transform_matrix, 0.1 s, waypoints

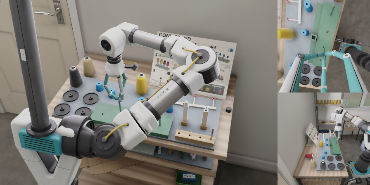R 444 -105 160, 0 -1 -100, -94 34 0, 3, tips 0 -5 199, 9 5 199, -7 5 199. Base. Camera -488 -485 1103, 70 22 -68, 26 -96 -4
matrix: -0.337 -0.942 -0.002 0.444 -0.942 0.337 -0.010 -0.105 0.010 -0.002 -1.000 0.160; gripper: 0.003; thumb: 0.000 -0.005 0.199; index: 0.009 0.005 0.199; middle: -0.007 0.005 0.199
base: 0.000 0.000 0.000

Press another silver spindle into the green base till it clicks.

matrix: -0.336 -0.942 0.005 0.443 -0.942 0.336 -0.003 -0.105 0.001 -0.005 -1.000 0.129; gripper: 0.000; thumb: 0.000 0.000 0.197; index: 0.002 0.002 0.196; middle: 0.001 0.000 0.196
